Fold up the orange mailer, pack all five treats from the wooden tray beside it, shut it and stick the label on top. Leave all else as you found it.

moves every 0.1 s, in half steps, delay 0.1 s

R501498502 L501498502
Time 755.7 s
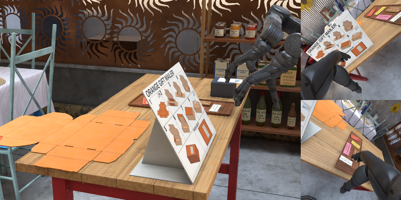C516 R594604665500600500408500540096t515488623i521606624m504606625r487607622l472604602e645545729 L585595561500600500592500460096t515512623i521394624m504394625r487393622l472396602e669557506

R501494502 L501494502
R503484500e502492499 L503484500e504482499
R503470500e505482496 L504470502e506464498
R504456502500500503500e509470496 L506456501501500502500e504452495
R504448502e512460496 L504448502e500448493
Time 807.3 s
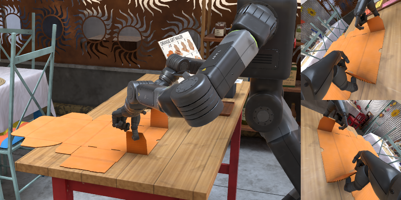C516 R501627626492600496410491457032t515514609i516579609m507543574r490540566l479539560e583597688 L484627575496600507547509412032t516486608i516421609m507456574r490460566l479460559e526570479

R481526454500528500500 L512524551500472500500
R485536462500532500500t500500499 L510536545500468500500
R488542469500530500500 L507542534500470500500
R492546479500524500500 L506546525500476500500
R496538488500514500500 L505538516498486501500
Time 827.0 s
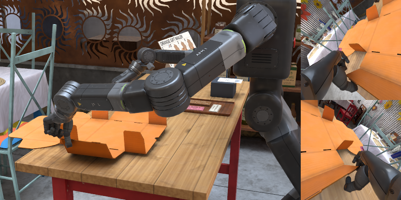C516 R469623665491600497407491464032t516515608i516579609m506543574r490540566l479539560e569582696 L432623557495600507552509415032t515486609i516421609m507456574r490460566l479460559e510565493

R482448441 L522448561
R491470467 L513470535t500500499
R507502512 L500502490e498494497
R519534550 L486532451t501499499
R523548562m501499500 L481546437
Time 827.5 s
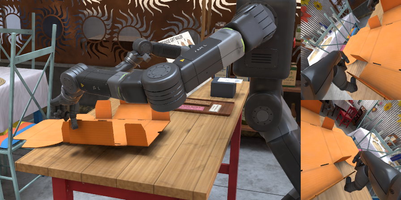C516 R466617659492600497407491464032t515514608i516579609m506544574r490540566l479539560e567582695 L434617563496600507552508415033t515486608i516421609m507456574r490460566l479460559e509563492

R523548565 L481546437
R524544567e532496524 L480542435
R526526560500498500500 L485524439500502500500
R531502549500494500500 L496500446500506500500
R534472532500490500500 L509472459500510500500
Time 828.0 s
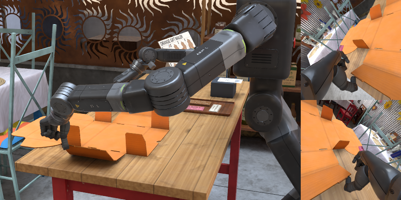C516 R472627674492600497408491463032t516515608i516579609m507543574r490540566l479539560e575581701 L429626548496600508551509415032t516485608i516421609m507456574r490460566l479460559e511566492

R536446516500488500500 L524446468498512501500t500500501
R531444502500488500500 L525444480498512501500
R519466499 L516466491
hold
hold
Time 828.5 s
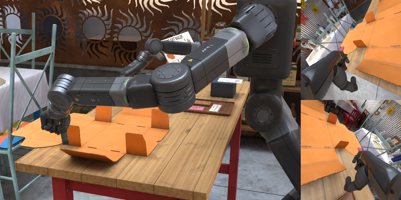C516 R479618676491600496411491456032t516515608i516579609m507543574r490540566l479539560e579577706 L433618542496600507544509411032t516485609i516421609m507456574r490460566l479460559e513562486

L501498502
hold
hold
L503496500
L503496500
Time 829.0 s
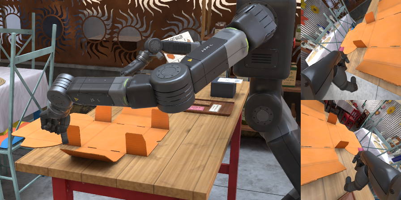C516 R478618676492600496411491456032t516515608i516579609m507543574r490540566l479539560e579577706 L433618542496600507544508411032t516485609i516421609m507456574r490460566l479460559e513562486

hold
hold
R532488476506500498500t501505498i501495499 L510482517490508510500t501496498i501505499
R564478451512500496500 L519468536481514519500
R579476432515500497500i500496499 L516462555477520526500t501496498
R573478427513500498500t500504500i500495500 L501472563481520529500t500496499i500505499
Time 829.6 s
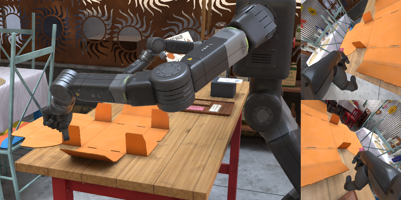C516 R486615670493600501411495456025t516519607i517575608m507543574r490540566l479539560e584577708 L434614546488599500538504408026t516482607i516425608m507456574r490460566l479460559e513559485

R560486416514496499500i500495500 L482486577486524528500t500496500i500505500
R546490410514492502500t500503500i500495500 L466496586490524527500i500505500e464512553
R532496398514488505500i501495500 L457504593493526527500t501498500i501505500e461514563
R523500392514486505500t501502500i501495500 L454506593494526529500t501498500i501505500
R518502385515484507500t501503500i501495500 L455510592495526531500t501497500i501505500
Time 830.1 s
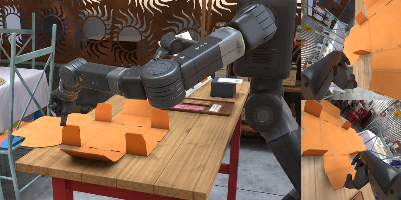C516 R497613649491599513413499450018t516523607i517568608m507543574r490540566l479539560e581583702 L427612566465593495518501402018t517477607i517432608m507456574r490460566l479460559e505562498

R517502384514484509500t501504500i501495500 L459514587496526528500t500496500i500505500
R517502384513484511500t500504500i500495500 L467524574497526527500t500496500i500505500
R517504381514482509500t500504500i500495500 L476534562498526524500t500496500i500505500
R517508384515482511500t500504500i500495500 L487550547500524520500t500496500i500505500
R520510384515480514500t500504500i500495500 L493558535500524517500t500496500i500505500
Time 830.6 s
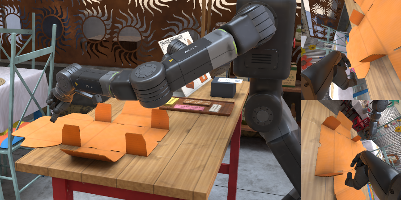C516 R501614620481595523421499439008t517528607i518560608m507543574r490540566l479539560e568591685 L417618585445583502496500400009t517472607i518440608m507456574r490460566l479460559e501568514

R524514386516480515500t500504500i500495500 L499560523501518512500t500496500i500505500
R523516389516480518500t500504500i501495500 L505552511501512509500t501496500i501505500
R526520387516478518500t500504499i501495499 L514538502t501496500i501505500
R528524388517476520500t500504499e476512423 L522524496t500496500
R526524392517476520500t500504500 L519508496t500496500
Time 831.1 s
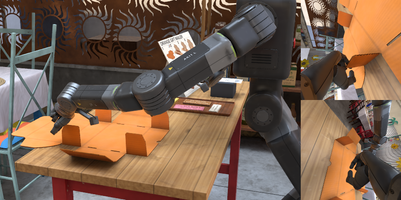C516 R505618592464588531433499426000t517535606i519552608m507543574r490540566l479539560e561597665 L417631589439579510484500401000t518466607i519448608m507456574r490460566l479460559e503575519

R521526400514476519500t500504500i500499500 Lt500496499
R513528412513478518500 Lt500496499
R502530424512480516500t500504500 Lt500495500
R493532436508482514500t500505500
R484532445505482511500t500501499i500498499 Lt500499499i500502499
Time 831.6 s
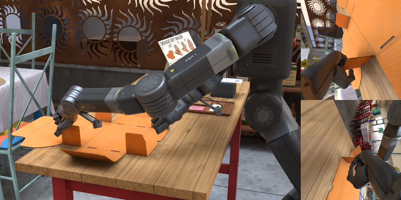C516 R507625570445577533448500414000t517539607i519552608m507543574r490540566l479539560e558598650 L419632588439579510484500401000t518460607i519448609m507456574r490460566l479460559e504575518

R480532453505484511500t501507495i501492495m500500498r500500498l500500498e498502467 Lt501493495i501508495m500500498r500500498l500500499
R478528459504486509500t503513491i503486491m500500497r500500497l500500497e508508470 Lt502487491i503514490m500500497r500500497l500500497
R475520476502490506500t503518488i503484488m500500497r500500497l501500497e506506481 Lt503482488i504517487m500500497r500500497l501500497
R472508496501494504500m500500497r500500497l501501497 Lm500500497r500500497
R481500504m500500497r500500497 Lm500500497r500500497l501499498
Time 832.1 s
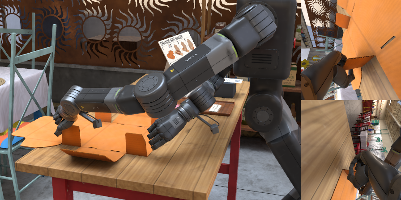C516 R500632560436571530458500409000t517541606i520550607m507543571r490540563l479539557e558599644 L419632588439579510484500401000t518459606i519450607m507456571r490460563l479460556e504575518

Rm500500497r500500497l500500498 L501498502m500500497r500500497l500500498
Rm500500497r500500497l500500498 Lm500500497r500500497l500500498
Rm500500497l500500498 Lm500500497r500500497l500500498
Rm500500497r500501497l500501498 Lm500500497l500499498
Rm500500497l500501498 Lm500500497r500499498l500499498
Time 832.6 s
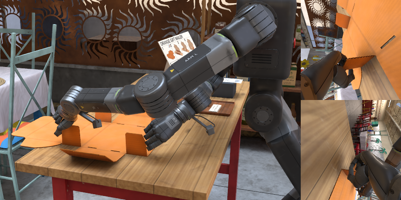C516 R498632560435571529459500409000t517541606i520550607m507543566r491540559l479540553e557598644 L419632588439579510484500401000t518459606i519450607m507456566r491460559l479460553e504575518

Rm500501498
Rm500501498r499501499l500501499 L501498502m500499498r499499499l500499499
Rl500501499 Lr499499499l500499499
Rm500501499r499502499 L501498502r499499499
Lr500498499
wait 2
R492498503 L507498500
R485494506 L510498497
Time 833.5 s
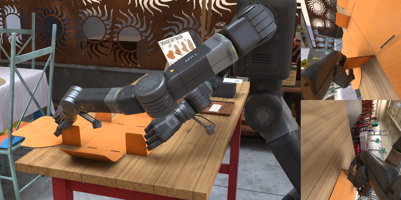C516 R498632560435571529459500409000t517541606i520550607m507545563r490543556l478542551e557598645 L419632588439579510484500401000t518459606i519450607m507455563r490457556l478458551e504576518

R480488507 L510498497
R483480507
R480472510
R474466512
R465464516
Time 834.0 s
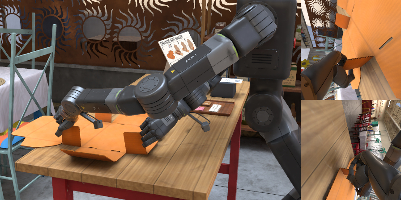C516 R494628561436571529459500409000t517541606i520550607m507545563r490543556l478542551e554596645 L420632588439579510484500401000t517459606i519450607m507455563r490457556l478458551e504576517

R459466518
R454470521
R452476522e465466516 Li504517487
R448482523e457456519
R446488524e463460517
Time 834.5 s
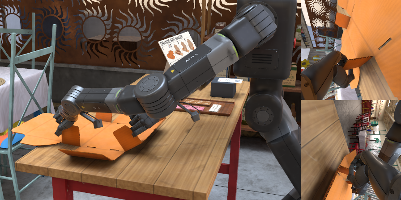C516 R484621565435571529459500409000t517541606i520550607m507545563r490543556l478542551e547589648 L420632588439579510484500401000t517459606i519450607m507455563r490457556l478458551e504576517

R448498523e477474509
R448506523e485482506 Lt503483489i504515489
R450514524 Lt503482487i504517487
R456520522
R469526518 Lt502484490i503514490
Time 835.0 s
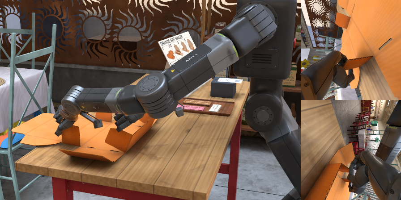C516 R472620569435570529459500409000t517541606i520550607m507545563r490543556l478542551e542584649 L420632588439579510484500401000t517459606i519450608m507455563r490457556l478458551e504576517

R484528512 Lm500500501
R496524508 Ll500500501
Lt503486490i503513490r500500501
hold
Lt503485490
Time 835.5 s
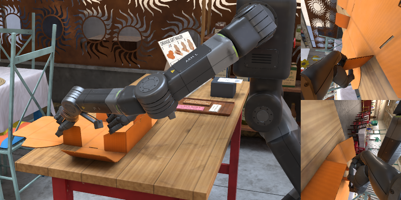C516 R468622570435570529459500409000t517541606i520550607m507545563r490543556l478542551e542584649 L420632588439579510484500401000t517459607i519450608m507455563r490457557l478458552e505576517

Lt503484489i503514489
hold
L504496499
L507494500
L509494499
L510494497
L513488498
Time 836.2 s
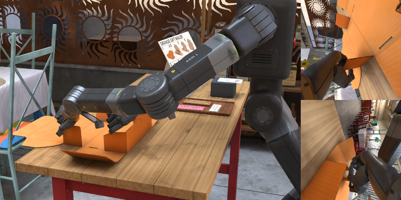C516 R468622570435570529459499409000t517541606i520550607m507545563r490543556l478542551e542584649 L421632587439579510484500401000t517459607i520450608m507455563r490457557l478458552e505576515

L519480496
L525474494
L530470490t503482487i504517486r500500499e505482462
R504512505 L533470491l501500499
L536468489m500500499
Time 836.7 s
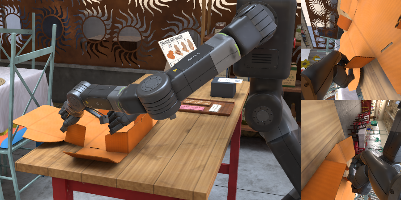C516 R468622570435571529459499409000t517541606i520550607m507545563r490543556l478542551e542584649 L426626585439579509484500401000t517459607i519450608m507455564r490457556l478458552e506573507

L542472489
L543476488
L545482487
L547486486
L548492485
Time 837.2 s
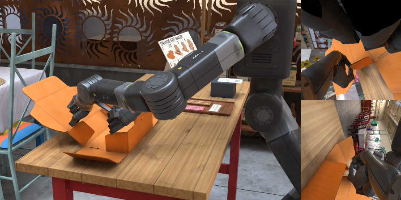C516 R468622570435571529459499409000t517541606i520550607m507545563r490543556l478542551e542584649 L435621582439578510485500401000t517459607i519450608m507455563r490457556l479458551e510570498

L547498486
L533502491t503485490i503514490
Lm500500501
L507504500l500500501
hold
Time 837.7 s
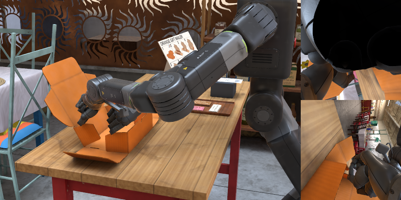C516 R468622570435570529459499409000t517541606i520550607m507545563r490543556l478542551e542584649 L441620580439579510484500401000t517459607i519450608m507455563r490457556l478458551e512569493

hold
hold
hold
hold
Lr500500501
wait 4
R505510506500500500500 L521506495
R508508504500498500500 L536508489
R518502501 L541512485
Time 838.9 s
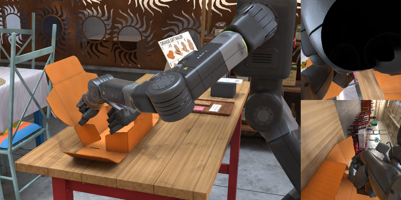C516 R468622570435570528460499409000t517541606i520550607m507545563r490543556l478542551e543584650 L443620579439579510484500401000t517459607i519450608m507455563r490457557l478458552e514569491

R529496496 L535514490
R540492491 L529514492t503484489
R543494488 L522514494
R545498490 L518514494
R545502490 L516514495
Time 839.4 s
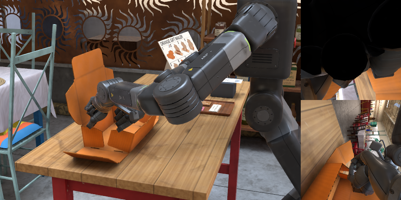C516 R476619567434570527460499408000t517541606i520550607m507545563r490543556l478542551e544586650 L449622577439579510484500401000t517459607i519450608m507455563r490457557l478458552e517569488

R546506491 L515516497i503514489
R545504490 L510514497r499500499
R545500490e505510494 L504512499t503483488i503515488
R542492489502502499500 L503512500t503482488i504516488l500500499
R543482498498506494500 Lm500500499r500499499
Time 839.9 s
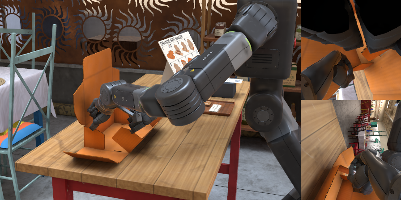C516 R487619565435570528460500408000t517541606i520550607m507545563r490543556l478542551e546589649 L451623577439578510484501401000t517459606i520450607m507455563r490458556l478458552e518570487

R546474509493512488500
R549470524489520481500e508506504 Li504516488
R551466532486526478500e494492512 L503512500
R553466538484530475500e481476519
R549468536487530475500e476470518
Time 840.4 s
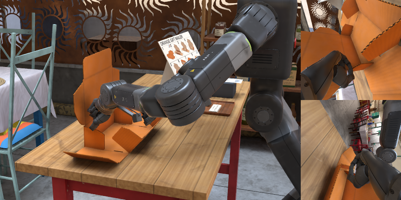C516 R500613570452582530445498417000t517541606i520550607m507545563r490543556l478542551e547588652 L451623577439578510484500401000t517459606i519450607m507455563r490457556l478458551e518570487

R530480525493520483500e483478510
R513492511
R502498503
hold
hold
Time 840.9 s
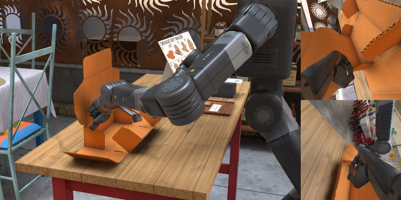C516 R504610573461586532438500422000t517541606i520550607m507545563r490543556l478542551e544585653 L451623577439578510484500401000t517459606i519450607m507455563r490457556l478458551e518569487

hold
hold
R497500502
hold
hold
R500500503
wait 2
R501494522487508492500t503514493i502487493m500500501l500500501
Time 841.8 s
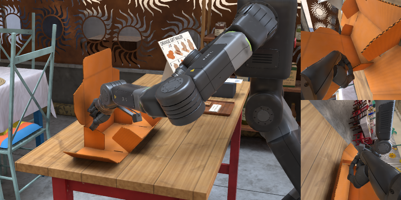C516 R504610573460586532438500422000t517541606i520550607m507545563r490543556l478542551e544585653 L451623577439578510484500401000t517459606i519450607m507455563r490457556l478458551e518569487

R501488539475516486500t503496511i498506511m500499505r500499502l501499503
R502486550469522481500t499470519i495535519m500499508r500498505l501498507
R502486550469522481500t498461516i496543515m499501507r500498509l500498505
R502486550469522481500t499467507m499500506
R503486552469522481500t499480500i500517499m500499504l500500502
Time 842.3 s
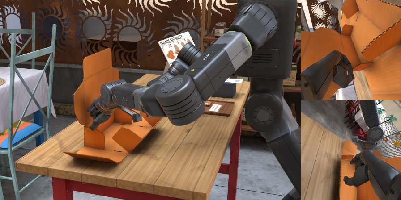C516 R505608583477596515425492434047t516506625i515590626m506545571r490540564l478539557e552590664 L451623577439578510484500401000t517459606i519450607m507455563r490457556l478458551e518569487

R502488553469522481500r500500502
R502488553469520481500l501500502
R502488550469520481500
R502488550469522481500
R502490550470522480500
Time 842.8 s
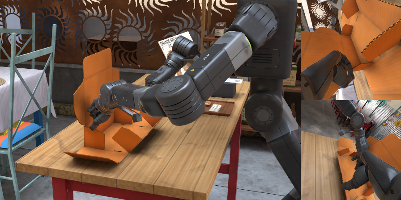C516 R506605594494599490413490451059t515497624i515597625m506543574r490540566l479539559e562594675 L451623577439578510484500401000t517459606i519450607m507455563r490457556l478458551e518569487

R503490552471520481500e541504542
R503490552470520482500e543502543
R503490552470522482500
R500492552468522484500
R501496549467522485500
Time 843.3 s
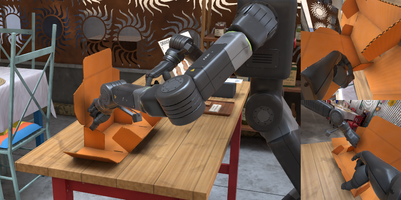C516 R508603606505594465405494470059t515497624i515597625m506543574r490540566l479539559e574595684 L451623577439578510484500401000t517459606i519450607m507455563r490457556l478458551e518569487

R498500548468522486500
R496502545469524491500
R493506545468524494500
R493510542469524495500
R491512541469526498500
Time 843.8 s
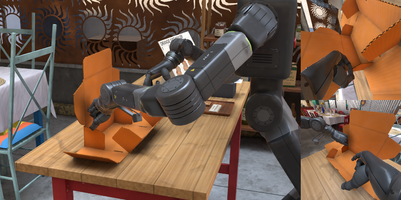C516 R507603616502580440400496491059t515497624i515597625m506543574r490540566l479539559e589597690 L451623577439578510484500401000t517459606i519450607m507455563r490457556l478458551e518569487

R488514538468528501500 L502512499499498498500
R487516537468528501500
R486516535468526501500
R487518537467528502500
R487520537470528502500
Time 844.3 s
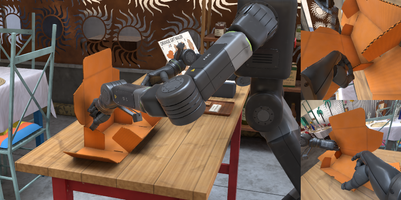C516 R503606624486561422401497515059t515497624i515597625m506543574r490540566l479539559e604600688 L451623577439579510485501401000t517459606i519450607m507455563r490457556l478458551e518570487

R488522531471526501500
R488524524476522500500
R491530511483514500500
R494538502491508501500
R494544495
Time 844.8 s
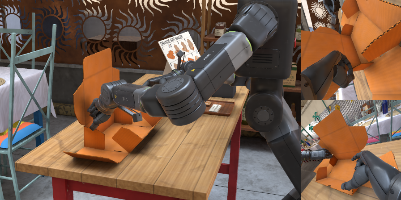C516 R500613629472546415405500531059t515497624i515597625m506543574r490540566l479539559e611603683 L451623577439579510485501401000t517459606i519450607m507455563r490457556l478458551e518570487

R496544491
R497530492
hold
hold
hold
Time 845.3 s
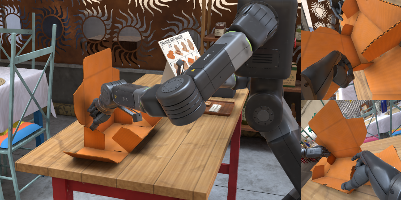C516 R500619627472545416405499532059t515497624i515597625m506543574r490540566l479539559e612603682 L451623577439579510485501401000t517459606i519450607m507455563r490457556l478458551e518570487

R486504508
R471508514
R462506515
R462500515
R461498514500502500500
R459502515t499501500
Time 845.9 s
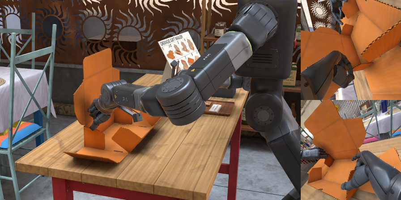C516 R493620630472545415405499531060t516496624i515597625m506543574r490540566l479539559e604603683 L451623577439579510485501401000t517459606i519450607m507455563r490457556l478458551e518570487

R461506514
R462508515500500500500t498502500
R467512512t497503500
R474516509
R486512505
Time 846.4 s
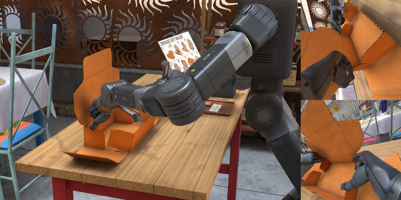C516 R484621633471545415405500532060t517496624i515597625m506543574r490540566l479539559e596602684 L451623577439579510485501401000t517459606i519450607m507455563r490457556l478458551e518570487

Rt496503500
Rt495502501
Rt494502501i499501500
hold
Rt494502500
